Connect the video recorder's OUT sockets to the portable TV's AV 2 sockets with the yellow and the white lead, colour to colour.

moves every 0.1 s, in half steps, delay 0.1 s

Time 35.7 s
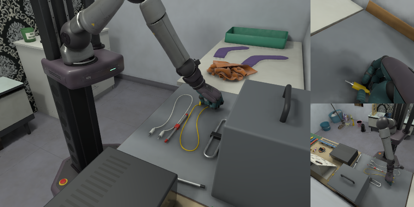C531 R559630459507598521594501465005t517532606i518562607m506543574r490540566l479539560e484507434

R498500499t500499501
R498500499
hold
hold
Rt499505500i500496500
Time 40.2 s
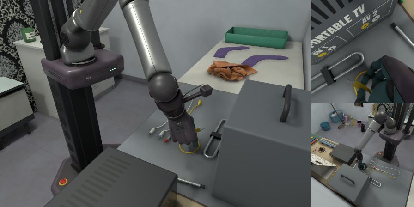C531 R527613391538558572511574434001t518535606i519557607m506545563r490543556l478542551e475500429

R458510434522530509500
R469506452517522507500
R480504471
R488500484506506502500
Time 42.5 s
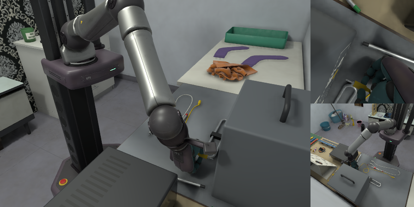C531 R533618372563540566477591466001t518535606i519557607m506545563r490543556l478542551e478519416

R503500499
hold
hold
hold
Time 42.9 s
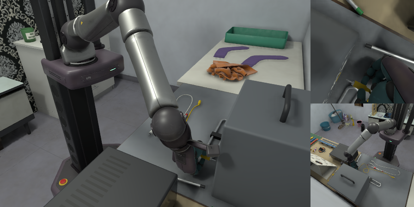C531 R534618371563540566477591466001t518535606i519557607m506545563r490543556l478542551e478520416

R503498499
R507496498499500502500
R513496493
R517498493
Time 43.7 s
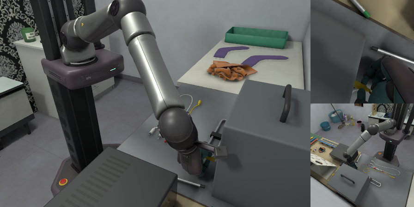C531 R538618369563541566476591466001t518535606i519557607m506545563r490543556l478542551e479523415

R508498496
Rt501505498
Rt501506497i501495497
Rt501507497i501494497
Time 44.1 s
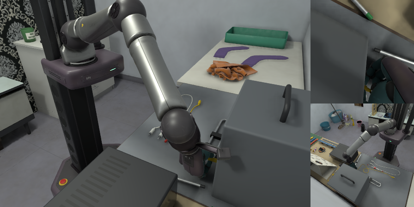C531 R538618369563541566476591466000t517535606i519557607m506545563r490543556l478542551e479524415

R500498500t501508496i501493496
Rt502509496i502492496
Rt502512494i502489494
R503496499t504519489i504482489m500500501r500500501
R507496498t504521486i505480486
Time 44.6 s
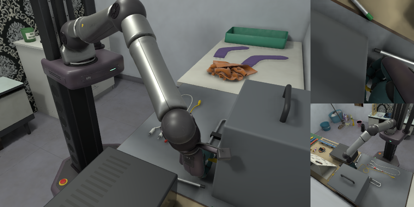C531 R539618369563541566476591466000t517536605i519557607m506545563r490543556l478542551e479524415

R512496495t504522485i505479485
R514496494m500500499r500500499
R519496491
R521496492
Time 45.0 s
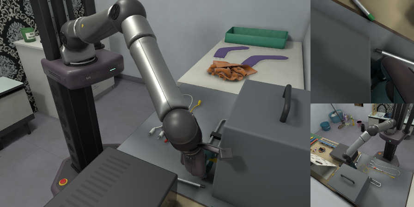C531 R540618368563541566476591466000t516537605i519557607m506545563r490543556l478542551e479526414

R521496492
R519494491501498498500
hold
hold
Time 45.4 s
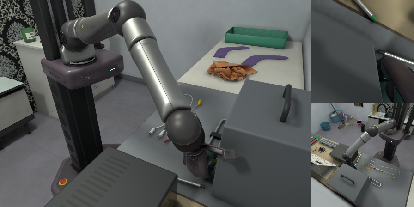C531 R541618368563541566476591467000t514537605i519557607m506545562r490543556l478542551e479528413

hold
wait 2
R511494497
R507496498
R502496501
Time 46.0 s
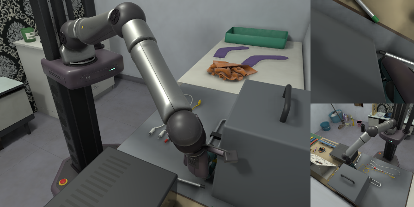C531 R541618367563540566476591467000t514538605i518557608m506545562r490543556l478542551e479528413

R497496503
R494498505
R494498506
R494498505
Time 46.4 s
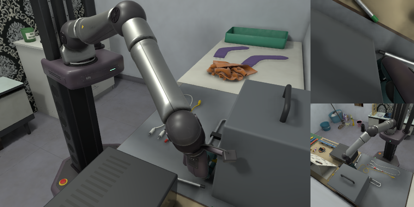C531 R541618368563540566476591467000t515537605i519557607m506545562r490543556l478542551e479526414

R494498505500500500500
Rt504518489i504482488r499501499
Rt503514492i503485491m500501499l500501499
Rt502512494i503487493l500500499
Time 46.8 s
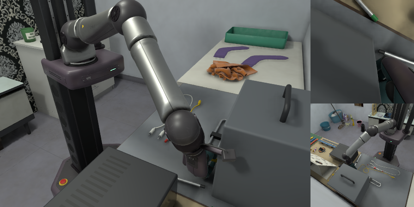C531 R541618368563540566477591467000t516537605i519557608m506545562r490543556l478542551e479526414

Rt502514492i503485491
Rt502512493i503488493
R497498501t501504498i501495498
Rt500499500i500501500
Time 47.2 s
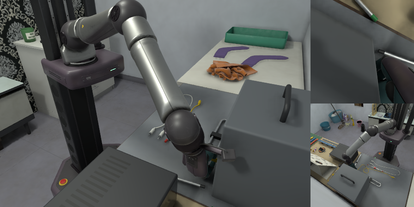C531 R541618368563540566477591467000t516537605i518557608m506546562r489543555l478542550e479526414

Rt500497500i500503500l500501500
R499500502t500495501i500505499
R500500500t501494500i500506499m500499505r501497503l501499503
Rt501496501i499505500m500500507r501498506l501497506
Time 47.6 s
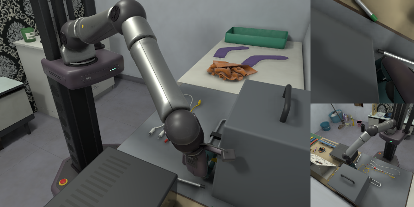C531 R540618368563540566476591467006t516532606i518561608m506546562r489543555l477543550e479526414

R491494495t501499500i499502500m500498508r500499505l501497507
R477490493m500499507r500499507l500499502e496494499
R454478494l501499503e491474501
R431464499498498499500m500500503l501499503e485452508
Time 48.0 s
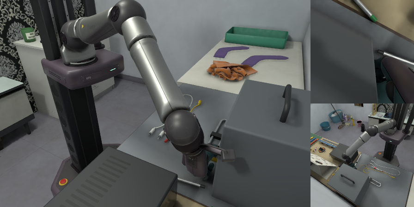C531 R539617367563540566477591467009t517530606i518565608m506544572r490540563l478540556e478525414

R417444518496494499500m500500502r500500502
R413426538490488497500
R428414561483478493500
R449412576476470490500
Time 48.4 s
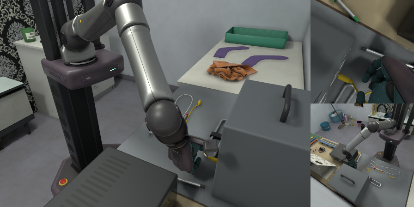C531 R527609370561542567479591463009t517530606i518565608m506543574r490540566l479539559e475510419

R472426583472462489500
R488444586470460488500
R500468586470460488500
R508486587470460488500
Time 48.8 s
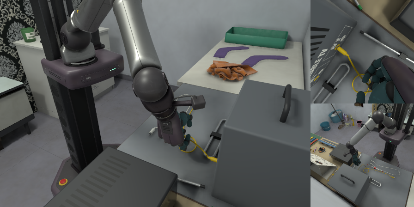C531 R522598383551549571492585447009t517530606i518565608m506544574r490540566l479539559e471495430

R515500586470460488500
R519508586470460488500e498466552
R521512586468460488500
R522512584468460488500
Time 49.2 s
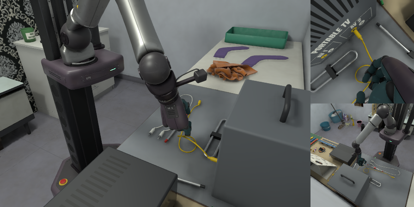C531 R525598396539558572510575435009t517530606i518565608m506544574r490540566l479539559e470489438

R521512586468460488500
R521514586470460488500
R523514587468460488500
R521514586469460486500
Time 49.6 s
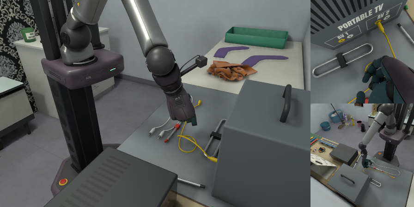C531 R528601409527568568529562427009t517530606i518565608m506544574r490540566l479539559e469485444

R520514588469460486500
R519514588471460487500
R520514588470460488500
R520514588470460488500
